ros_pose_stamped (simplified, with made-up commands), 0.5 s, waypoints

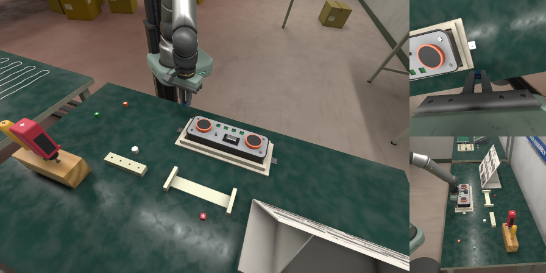R 426 -135 88, 0 -1 -100, -86 -51 1, 14. Base. Camera 933 -393 550, -53 38 -76, 52 85 6
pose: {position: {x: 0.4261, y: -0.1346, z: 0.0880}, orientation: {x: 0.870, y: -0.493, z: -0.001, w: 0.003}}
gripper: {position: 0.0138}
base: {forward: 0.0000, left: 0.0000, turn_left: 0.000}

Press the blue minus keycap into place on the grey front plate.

pose: {position: {x: 0.5730, y: -0.0533, z: 0.0984}, orientation: {x: 0.892, y: -0.451, z: 0.002, w: 0.002}}
gripper: {position: 0.0000}
